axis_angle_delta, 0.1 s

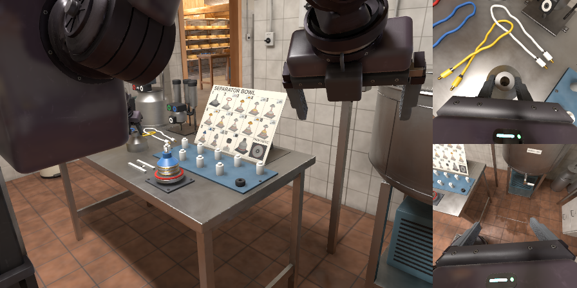R 272 -419 1154, 66 15 -73, 30 -95 8, 110. L 560 646 846, 44 33 -83, 59 -80 -1, 44. Base. Camera -118 -564 1250, 66 67 -34, 70 -71 -4

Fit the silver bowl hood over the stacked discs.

right position: 0.0 0.0 0.0
left position: 0.0 0.0 0.3; gripper: 3.4
base: 0.0 0.0 0.0
